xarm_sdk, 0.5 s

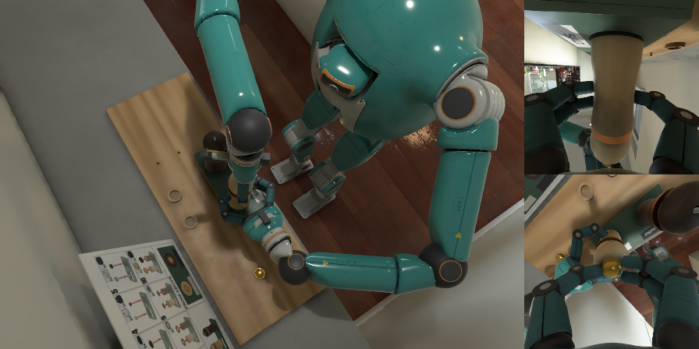R 466 100 190, 0 0 -100, -54 -84 0, 23, tips 0 -21 130, 12 20 130, -12 20 130. L 466 89 100, -1 -97 -26, 100 -1 0, 44, tips 0 33 130, 12 -27 130, -12 -28 131. Base. Camera 647 326 1010, -25 -24 -94, -84 54 9
right.set_servo_cartesian([465.8, 100.2, 189.7, 179.9, -0.1, -33.0])
right.set_gripper_position(157)
right.move_thumb(0.0, -20.7, 129.6)
right.move_index(11.5, 19.9, 130.3)
right.move_middle(-11.5, 19.5, 130.4)
left.set_servo_cartesian([465.6, 89.5, 100.4, 179.7, 74.9, 89.2])
left.set_gripper_position(294)
left.move_thumb(0.0, 33.3, 130.4)
left.move_index(11.5, -26.9, 130.3)
left.move_middle(-11.5, -27.9, 130.8)
base.move(0.0, 0.0, 0.0)

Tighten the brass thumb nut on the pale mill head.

right.set_servo_cartesian([466.1, 99.2, 188.8, 179.9, -0.2, -36.4])
right.set_gripper_position(124)
right.move_thumb(0.0, -19.4, 129.4)
right.move_index(11.5, 16.8, 130.3)
right.move_middle(-11.5, 13.2, 130.5)
left.set_servo_cartesian([465.6, 89.7, 98.5, 179.8, 74.9, 89.3])
left.set_gripper_position(193)
left.move_thumb(0.0, 24.2, 128.1)
left.move_index(11.5, -20.0, 128.3)
left.move_middle(-11.5, -20.2, 128.7)
